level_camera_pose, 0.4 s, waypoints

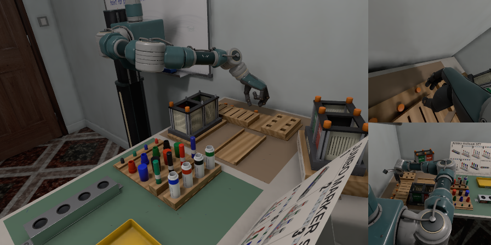R 266 426 950, 1 100 0, 99 -1 -14, 25, tips 15 26 125, 24 67 126, 6 66 125, -10 40 66, -21 39 59. Base. Camera 490, -4 46 89, 100 8 0
R567607488501600500599499486025t500500500i500500500m500500500r500500500l500500500 B500500500

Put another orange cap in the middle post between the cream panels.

R569613491501600500599499486026
